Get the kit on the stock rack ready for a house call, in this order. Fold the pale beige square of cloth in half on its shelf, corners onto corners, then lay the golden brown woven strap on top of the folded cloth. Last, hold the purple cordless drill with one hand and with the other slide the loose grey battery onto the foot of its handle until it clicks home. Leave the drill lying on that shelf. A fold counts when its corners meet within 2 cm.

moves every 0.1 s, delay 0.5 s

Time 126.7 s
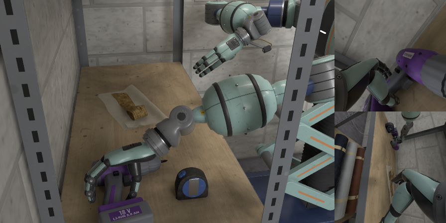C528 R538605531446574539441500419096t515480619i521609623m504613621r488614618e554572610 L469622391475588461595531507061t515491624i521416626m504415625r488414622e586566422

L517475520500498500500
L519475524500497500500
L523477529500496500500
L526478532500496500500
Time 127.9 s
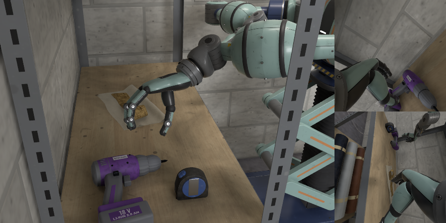C528 R538605531446574539441500419096t515480619i521609623m504613621r488614618e554572609 L490592419478588457593532517060t515491624i521416626m504415625r488415622e602543411

hold
hold
hold
hold
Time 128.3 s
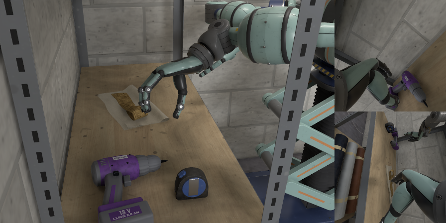C528 R538605531446574539441500419096t515480619i521609623m504613621r488614618e554572609 L496588425480588457593532520060t515491624i521416626m504415625r488415622e603540411

hold
hold
hold
hold
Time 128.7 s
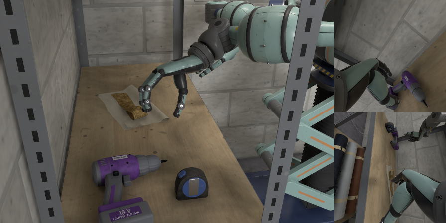C528 R538605531446574539441500419096t515480619i521609623m504613621r488614618e554572610 L496588425480588457593531520060t515491624i521416626m504415625r488415622e603540411

hold
hold
hold
hold
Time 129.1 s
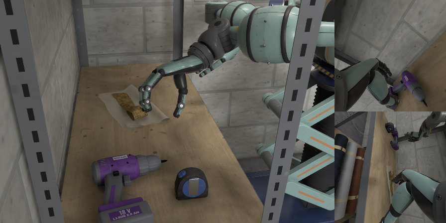C528 R538605531446574539441500419096t515480619i521609623m504613621r488614618e554572610 L496588425480588457593531520060t515491624i521416626m504415625r488415622e603540411

done
